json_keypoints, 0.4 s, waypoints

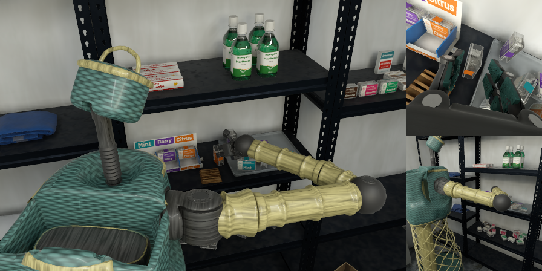R 717 -234 101, 70 42 -58, 51 -86 0, 48. Base. Camera -702 -350 1046, 85 12 -52, 13 -99 -3
{"arm": {"points": [632.9, -284.5, 170.1, 699.4, -204.8, 100.8, 734.4, -263.5, 100.5]}, "base": [0.0, 0.0, 0.000]}

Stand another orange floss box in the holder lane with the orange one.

{"arm": {"points": [648.2, -274.4, 134.4, 713.8, -193.8, 65.4, 749.7, -252.0, 65.3]}}
